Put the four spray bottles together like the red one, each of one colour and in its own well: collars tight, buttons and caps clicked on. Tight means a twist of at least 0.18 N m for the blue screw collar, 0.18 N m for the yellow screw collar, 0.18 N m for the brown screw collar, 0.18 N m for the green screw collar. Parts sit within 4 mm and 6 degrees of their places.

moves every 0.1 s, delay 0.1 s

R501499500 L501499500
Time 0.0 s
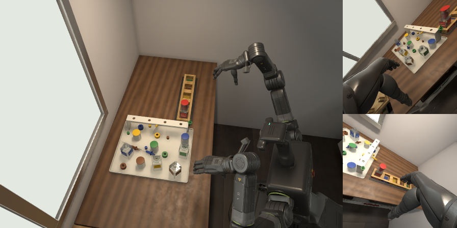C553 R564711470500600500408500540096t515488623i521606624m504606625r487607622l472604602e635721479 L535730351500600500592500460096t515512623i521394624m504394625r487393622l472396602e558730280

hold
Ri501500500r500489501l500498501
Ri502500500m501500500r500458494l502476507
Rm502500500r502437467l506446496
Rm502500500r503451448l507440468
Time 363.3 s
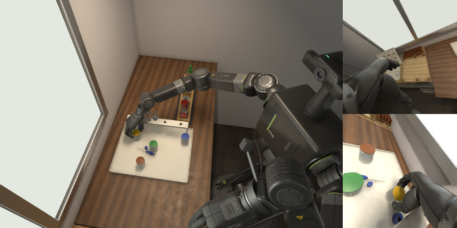C553 R443775427500600500420500440044t515517624i524576625m506576625r490540566l479539560e533709468 L520650284501600500596500529096t515512623i521394624m504394625r487393622l472396602e586657257

Rt500504500i500495500m500495500
R501498500500501500500t500499500i500500501m500495500
Rt500503500i500499500m500499500
Rt501511498i499496499m500497499r500500498l500500498
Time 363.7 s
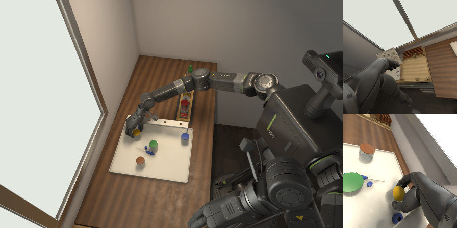C553 R443774427500600500419500441041t515517625i524574626m506572626r490540566l479539560e533709468 L520650284501600500596500529096t515512623i521394624m504394625r487393622l472396602e586657257

Rt501516497i499494498m500496498r500500497l501500497
R501497500t501512498r500500497
R501492500t500511498i499494499m500494498r500500497l501501497
R501485500t501511498r500500497e499491504
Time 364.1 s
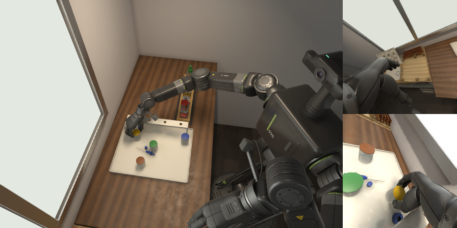C553 R443773428500600500419500441038t515520624i523573625m506573625r490540563l479540557e533709469 L520650284501600500596500529096t515512623i521394624m504394625r487393622l472396602e586657257

R502472500t501512498i500493499r500500497l500500498e500485508
R503460501r500500497l500500498e501482511
R505450503500499500500t501513498m500494498l500500498e503479514
R508448507500498500500t501515497i499492499m500492498r500501497l500501498
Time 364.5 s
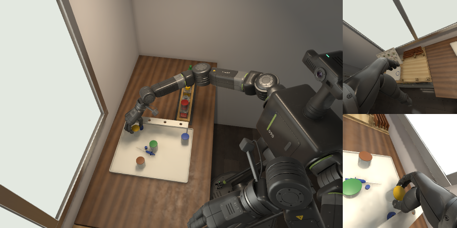C553 R444759428500600500419500441038t515520624i524573625m506573625r490540559l479540554e534701473 L520650284501600500596500529096t515512623i521394624m504394625r487393622l472396602e586657257

R515453514500497500500l500501498
R523464522500496499500t501517497i499491499m500491498l500501498
R531476531499494499500t501519496i499490498r499501499
R536485537499493500500l500501499
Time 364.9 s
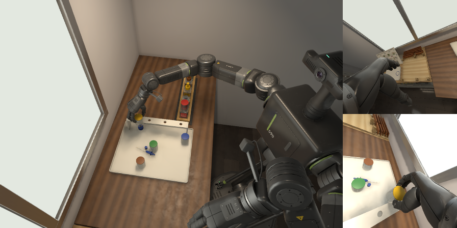C553 R452744437500600500423500436037t515520624i524572626m506572625r490541557l478541551e541695484 L520650284501600500596500529096t515512623i521394624m504394625r487393622l472396602e586657257

R539491540500492500500t502518496r500501499
R540493540500492499500m500491497r500502499
R540494539500492499500
R540494539500492499500
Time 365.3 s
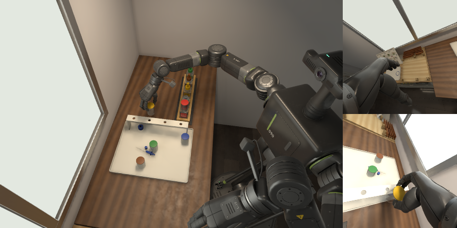C553 R468741454500600500430500428037t515520624i524572625m506572625r490543556l478542551e556690497 L520650285501600500596500529096t515512623i521394624m504394625r487393622l472396602e586657257

R539494539500492500500
R539494540500492500500
R540494540500492499500
R540494539500492499500
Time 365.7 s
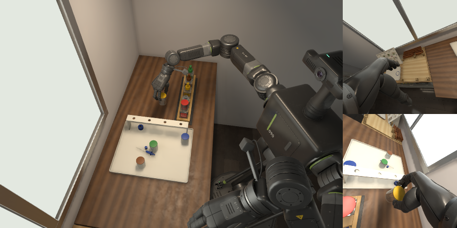C553 R484739470500600500439500421037t515520624i524572625m506572625r490543556l478542551e572681505 L520650285501600500596500529096t515512623i521394624m504394625r487393622l472396602e586657257

R539494539500492499500
R539494540500492500500e531485507
R539495540500492500500e529488505
R539494539499492499500e527488503
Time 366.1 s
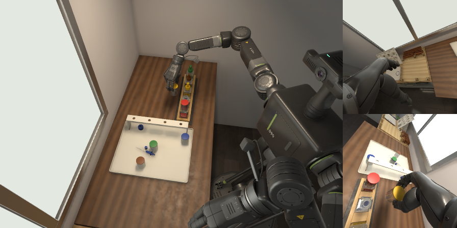C553 R500736487499600500449500414037t515520624i524572625m506572625r490543556l478542551e585673508 L520650285500600500596500529096t515512623i521394624m504394625r487393622l472396602e586657257

R538495537500493499500
R535497536500493499500t503519496i498491498
R529501530500494499500
R522506521500495500500
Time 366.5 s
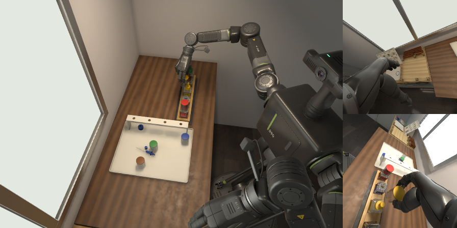C553 R515736502500600499457499410037t515520624i524572625m506572625r490543556l478542551e594670509 L520650285500600500596500529096t515512623i521394624m504394625r487393622l472396602e586657257

R513512513
R506517506
R502516501
R500511499501500499500
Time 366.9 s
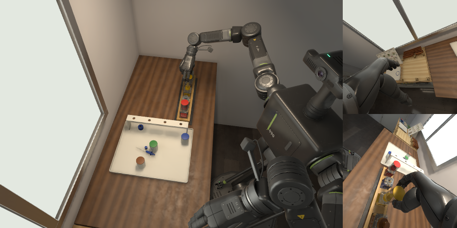C553 R518742506500600499460499409037t516520624i524572625m506572625r490543556l478542551e594670509 L520650285500600500596500529096t515512623i521394624m504394625r487393622l472396602e586657257

hold
R500501499
hold
hold
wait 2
